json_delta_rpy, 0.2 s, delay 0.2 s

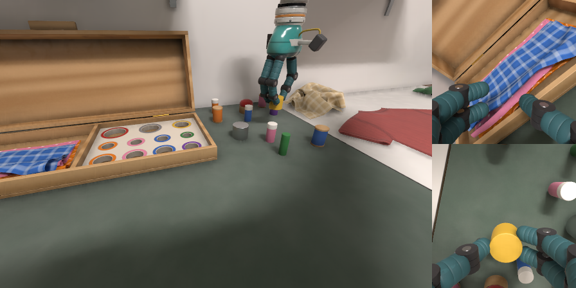R 539 -361 80, -1 -1 -100, -26 97 -1, 24, tips 0 -21 145, 12 20 146, -12 21 146. L 485 243 84, 88 -10 -47, -41 -66 -63, 29, tips 0 24 145, 12 -23 147, -12 -23 147. Base. Head -24 30. Camera 183 -37 209, 79 -35 -50, -41 -91 0

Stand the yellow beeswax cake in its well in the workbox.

{"right": {"position": {"x": -6.0, "y": 24.4, "z": 0.4}, "rotation": {"roll": -0.1, "pitch": -0.2, "yaw": 0.7}, "grip": 0.08}, "left": {"grip": 0.24}}
